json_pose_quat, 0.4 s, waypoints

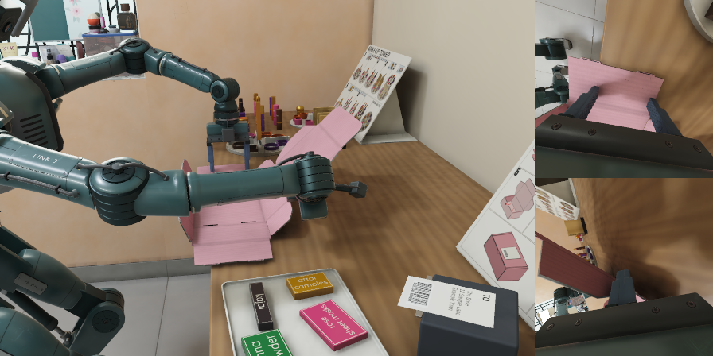R 658 -218 866, 20 82 -53, 0 -55 -84, 0. L 550 157 815, -1 -8 -100, 100 -9 0, 85. Base. Camera 395 -1077 1259, 19 91 -36, 98 -22 -3
{"right": {"position": [0.658, -0.218, 0.866], "rotation": [0.475, -0.875, 0.046, -0.088], "gripper": 0.000}, "left": {"position": [0.550, 0.157, 0.815], "rotation": [0.027, 0.736, 0.675, -0.030], "gripper": 0.085}, "base": [0.000, 0.000, 0.000]}

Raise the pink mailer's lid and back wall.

{"right": {"position": [0.617, -0.212, 0.900], "rotation": [0.516, -0.852, 0.081, 0.028]}, "left": {"position": [0.548, 0.157, 0.800], "rotation": [0.025, 0.736, 0.675, -0.036], "gripper": 0.086}}
